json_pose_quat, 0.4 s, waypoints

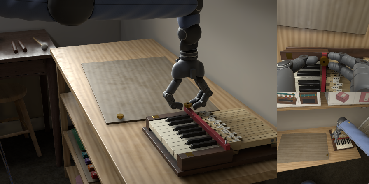R 802 -571 76, -1 0 -100, 100 -5 -1, 29, tips 0 -26 158, 15 24 160, -15 26 160. Base. Camera 173 -1884 714, 30 88 -37, 94 -33 -1
{"arm": {"position": [0.802, -0.571, 0.076], "rotation": [0.002, -0.726, -0.688, 0.002], "gripper": 0.029, "thumb": [0.000, -0.026, 0.158], "index": [0.015, 0.024, 0.160], "middle": [-0.015, 0.026, 0.160]}, "base": [0.000, 0.000, 0.000]}

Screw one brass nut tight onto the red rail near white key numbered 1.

{"arm": {"position": [0.803, -0.572, 0.076], "rotation": [0.004, -0.421, -0.907, 0.000], "gripper": 0.028, "index": [0.015, 0.025, 0.160], "middle": [-0.015, 0.024, 0.160]}}
